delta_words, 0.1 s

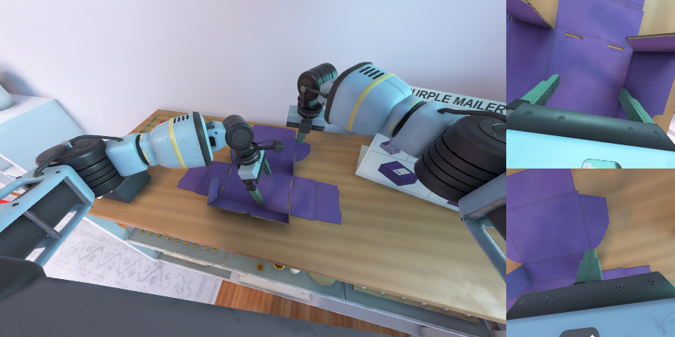R 164 371 468, 4 98 17, 97 0 -24, 0. L 35 442 326, 36 93 -9, -24 0 -97, 110. Base. Head 8 48. Camera 471, 0 74 67, 100 0 0

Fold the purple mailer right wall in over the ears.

R down 27 near 1 L down 12 away 5 tipaway 0 B500500500
